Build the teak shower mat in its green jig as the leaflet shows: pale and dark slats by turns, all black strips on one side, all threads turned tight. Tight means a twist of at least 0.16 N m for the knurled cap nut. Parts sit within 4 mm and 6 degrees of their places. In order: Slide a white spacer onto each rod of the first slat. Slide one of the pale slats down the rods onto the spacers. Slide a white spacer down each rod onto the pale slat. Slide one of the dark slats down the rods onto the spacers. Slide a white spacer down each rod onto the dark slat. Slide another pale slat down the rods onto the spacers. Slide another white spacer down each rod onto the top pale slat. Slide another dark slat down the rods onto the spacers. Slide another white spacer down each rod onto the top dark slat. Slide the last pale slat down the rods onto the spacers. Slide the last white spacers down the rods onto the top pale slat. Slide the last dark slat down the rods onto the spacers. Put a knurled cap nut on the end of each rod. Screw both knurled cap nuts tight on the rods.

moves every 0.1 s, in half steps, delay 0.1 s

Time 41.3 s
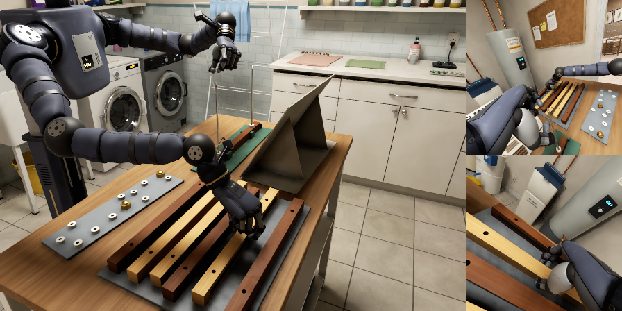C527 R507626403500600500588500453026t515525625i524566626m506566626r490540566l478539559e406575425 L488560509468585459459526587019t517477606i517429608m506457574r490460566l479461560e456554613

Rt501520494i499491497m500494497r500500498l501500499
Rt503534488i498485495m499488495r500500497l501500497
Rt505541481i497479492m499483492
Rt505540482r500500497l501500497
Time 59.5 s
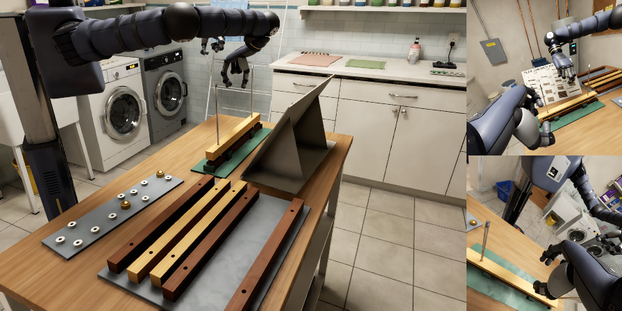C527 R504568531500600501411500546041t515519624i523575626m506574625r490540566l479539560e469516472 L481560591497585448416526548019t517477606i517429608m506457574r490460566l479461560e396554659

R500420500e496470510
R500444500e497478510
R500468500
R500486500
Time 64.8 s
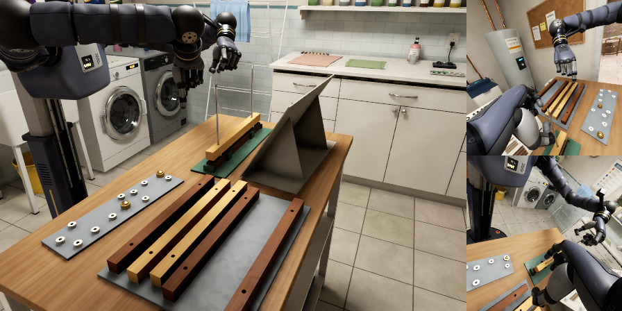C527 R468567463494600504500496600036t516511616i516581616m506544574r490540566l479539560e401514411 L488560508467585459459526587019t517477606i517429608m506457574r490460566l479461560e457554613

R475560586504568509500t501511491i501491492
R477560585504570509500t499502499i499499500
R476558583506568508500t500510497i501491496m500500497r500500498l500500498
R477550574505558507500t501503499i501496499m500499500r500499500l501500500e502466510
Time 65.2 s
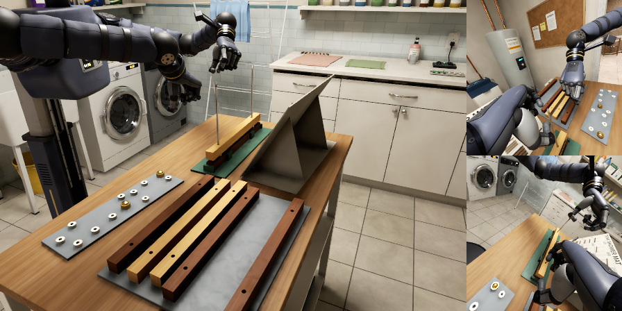C527 R462580482490599511550496587024t516520607i516574608m506544574r490540566l479539559e396516408 L488560508467585459459526587019t517477606i517429608m506457574r490460566l479461560e457554613

R482544566504550505500t501503499m500500501r500500501l500500501e520444528
R485540558504544505500r500500501l500500501e532422547
R487528542503532503500t500504499i501492498m500500498r500501499l500500499e535420559
R491518525502522504500t500499500i500499500m500500499r499500500l501500500e528436551
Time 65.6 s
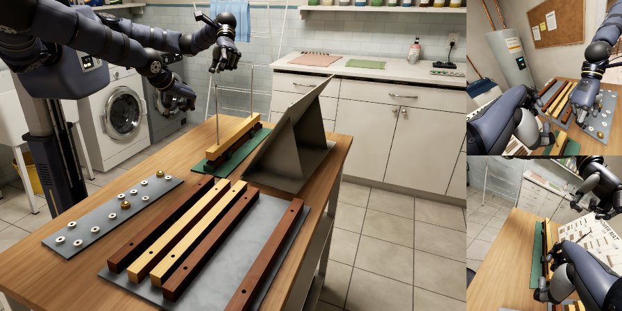C527 R459589494491598517575496566017t517524606i517569607m506544574r490540566l479539559e402501418 L488560508467585459459526587019t517477606i517429608m506457574r490460566l479461560e457554613

R492514518502518504500t500499500i499502500m500500501r500500501e521466535
R491516519502516504500i499504501m500500501r500500501l500500501e517500515
R491516521502516504500e513526495
R495514519501518502500e510544483
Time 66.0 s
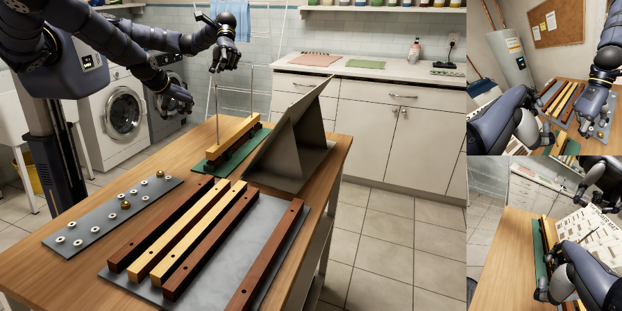C527 R457592499490598519583498556019t517523606i517570607m506544574r490540566l479539560e406499422 L488560508468585459459526587019t517477606i517429608m506457574r490460566l479461560e457554613

R496514521501520502500e510558477
R491522532501526502500e519578479
R488528539502532504500e531580492
R491522532502528504500e528558504
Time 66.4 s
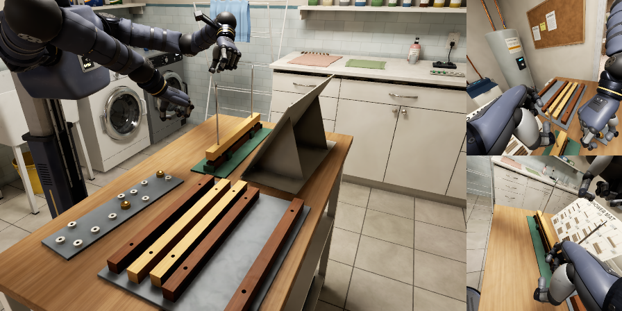C527 R455597506492597521592499539019t517523606i517570607m506543574r490540566l479539560e411514418 L488560508468585459459526587019t517477606i517429608m506457574r490460566l479461560e457554613

R496514521501518502500
R498506512
hold
hold
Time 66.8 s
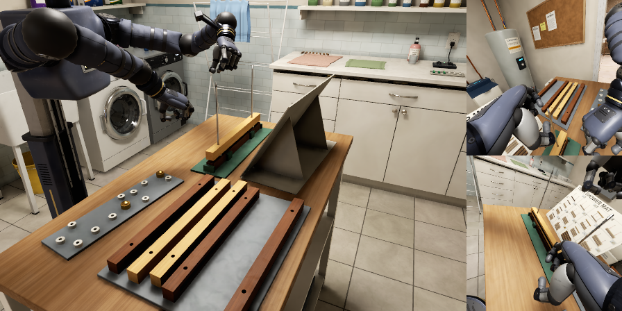C527 R455599509492597522595500532019t517523606i517570607m506543574r490540566l479539560e414518420 L488560508468585459459526587019t517477606i517429608m506457574r490460566l479461560e457554613

hold
hold
Re497516493
R498500501e491546482
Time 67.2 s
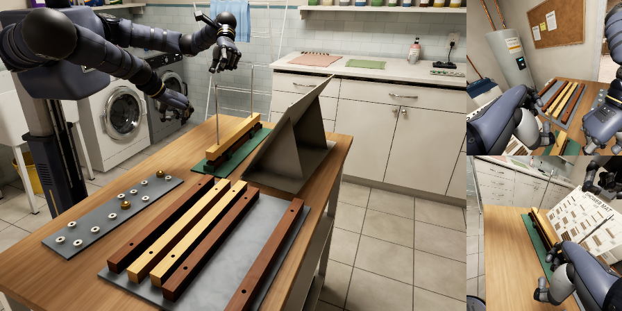C527 R455598509493597522595500532019t517523606i517570607m506543574r490540566l479539560e413520419 L488560508467585459459526587019t517477606i517429608m506457574r490460566l479461560e457554613

Re486568476
Re485572478
Re485570485 Le500496500
Re485570491
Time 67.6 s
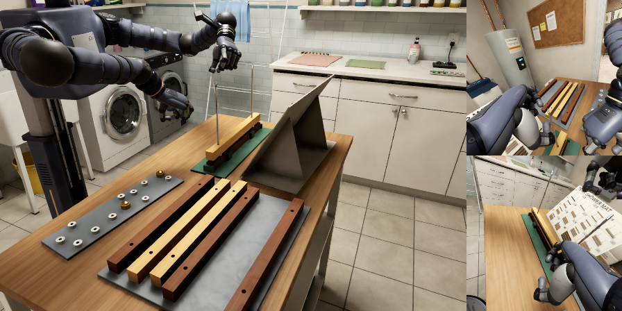C527 R455599509492597522595500532019t517523606i517570607m506543574r490540566l479539560e410535415 L488560508468585459459526587019t517477606i517429608m506457574r490460566l479461560e457554613

Re484570492
Re483570496
R500500500e480576499
Re481574506
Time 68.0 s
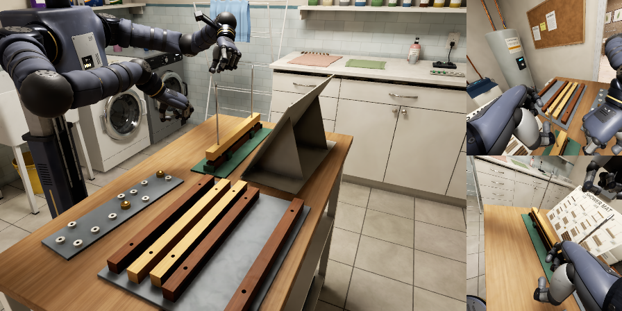C527 R455599509492597522595500532019t517523606i517570607m506543574r490540566l479539560e407551414 L488560508468585459459526587019t517477606i517429608m506457574r490460566l479461560e457554613

Re482570509
Re482570514
Re482572518
Re482574525
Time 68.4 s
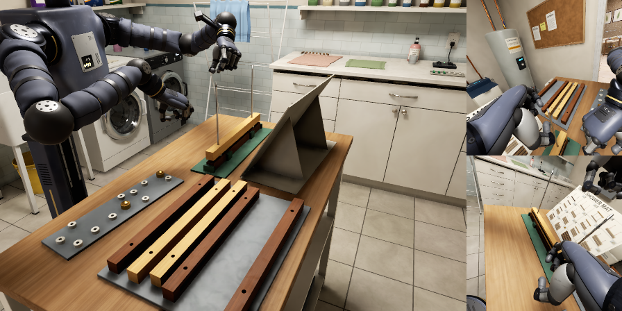C527 R455599509492597522595500532019t517523606i517570607m506543574r490540566l479539560e403566417 L488560508468585459459526587019t517477606i517429608m506457574r490460566l479461560e457554613

Re480574530
Re478574537
Re479574543
Re479574550
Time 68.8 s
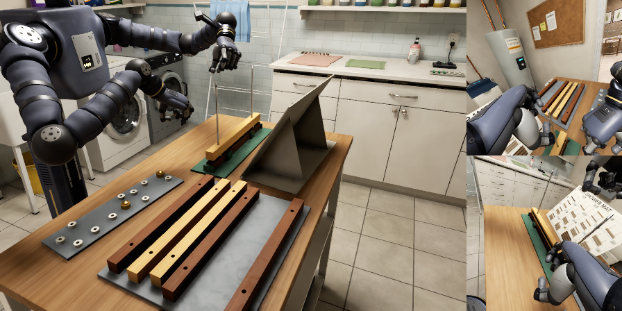C527 R455599509492597522595500532019t517523606i517570607m506543574r490540566l479539560e398583425 L488560508468585459459526587019t517477606i517429608m506457574r490460566l479461560e457554613

Re479572558
Re479570565
Re480566573
Re481558575
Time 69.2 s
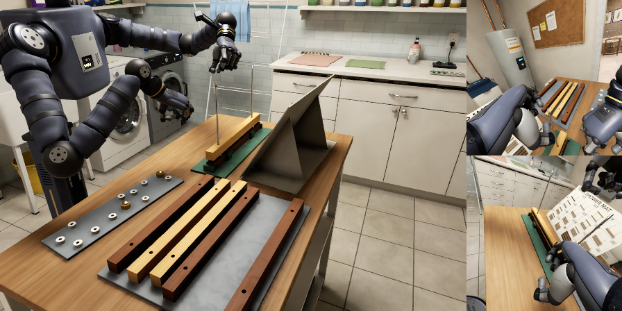C527 R455599509492597523595500532019t517523606i517570607m506543574r490540566l479539560e393598439 L488560508468585459459526587019t517477606i517429608m506457574r490460566l479461560e457554613

Re488534550
hold
hold
R493504483500502500500 L489498489502498499500
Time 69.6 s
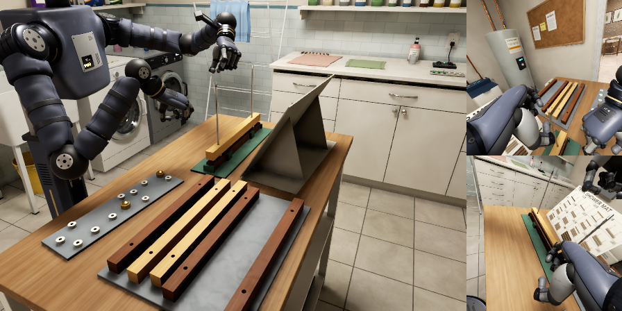C527 R455599509492597522595500532019t517523606i517570607m506543574r490540566l479539560e392603446 L488560508468585459459526587019t517477606i517429608m506457574r490460566l479461560e457554613

R487508464503504501500 L476494479503496501500
R477512438504504500500 L454488463505492502500
R468518416504506500500 L439488447507488501500
R463520405504508500500 L429498436509488501500
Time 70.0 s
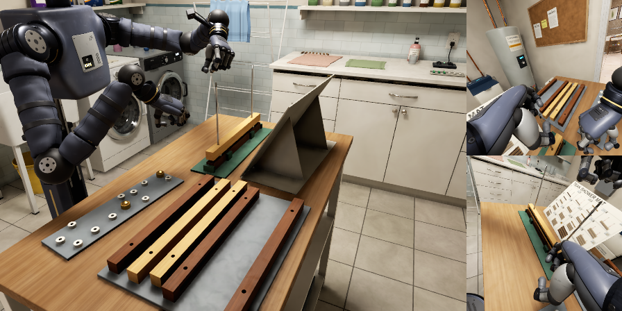C527 R450602496493597525596500528019t517523606i517570607m506543574r490540566l479539560e379602436 L480558501469587461454522586019t517477606i517429608m506457574r490460566l479461560e458551611

R462522401504506500500e397480445 L426512435509488501500
R463524400503506501500e394474453 L428530441507488501500
R464522402503508501500e397468460 L435546447508488503500
R464522402505508502500e401464469 L442560454508490503500
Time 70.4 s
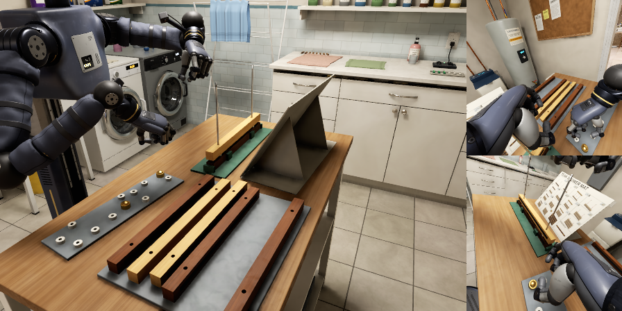C527 R442606474494596528597499523019t517523606i517570607m506543574r490540566l479539560e356596425 L464564488471589464446516582019t517477606i517429608m506457574r490460566l479461560e460549602

R463524400505508502500e408468481 L448570458505492502500
R462522401503508501500e417472493 L453578463505494502500
R462522403503506501500e428478504 L457582468505494502500
R464522402503506501500 L461584473505492502500
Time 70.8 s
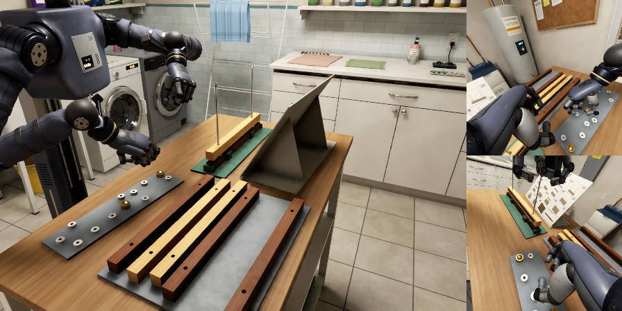C527 R433611452495595532598499517019t517523606i517570607m506543574r490540566l479539560e337590424 L453581479472590467441511580019t517477606i517429608m506457574r490460566l479461560e459557594

R464524402505508502500 L462586475507492501500
R464524402505508502500 L462588475507492501500
R463522400503508501500 L463588474507492501500
R463522400503506501500 L464588476507492501500e478546468
